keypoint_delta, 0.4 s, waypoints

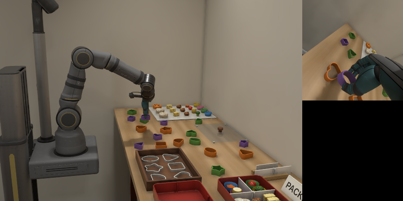R -25 451 1526, 0 100 1, 0 -1 100, 26, tips 12 20 105, 18 58 105, 4 58 105. Base. Camera 547, 0 24 97, 100 -1 0

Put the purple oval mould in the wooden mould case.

R509499392500500515497501485t500507499i500495499m500497499 B500500500
